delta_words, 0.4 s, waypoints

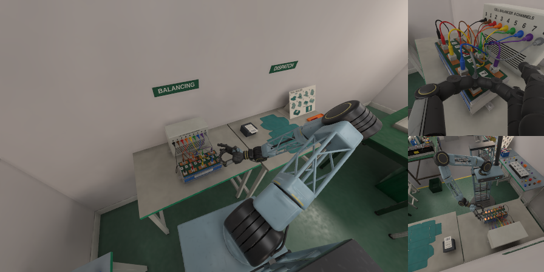R 113 814 597, -91 38 19, 20 -2 98, 4, tips 0 -16 159, 30 95 176, 0 11 161, -30 94 176. Camera 954, 0 71 71, 100 0 0

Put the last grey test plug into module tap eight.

R left 2 down 1 tipaway 0 open 1t500499500i500500500m500501500r500500500
